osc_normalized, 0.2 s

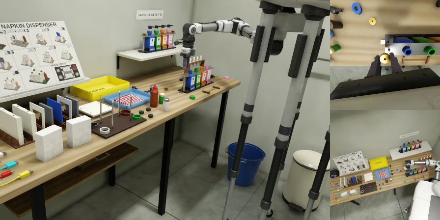R 532 350 163, -1 0 -100, 73 -68 -1, 27. Base. Camera -1062 1085 581, 86 -34 -38, -33 -94 8

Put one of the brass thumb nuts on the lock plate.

[0.035, -0.032, 0.020, 0.001, 0.003, 0.413, 0.99, 0.000, 0.000, 0.000]
